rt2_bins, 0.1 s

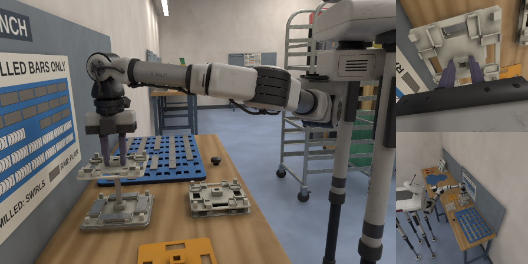R 782 306 145, 0 0 -100, -97 -23 0, 27. Base. Camera 462 926 377, 17 -95 -24, -99 -17 -3

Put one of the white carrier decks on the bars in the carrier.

0 128 128 125 128 128 128 213 128 128 128
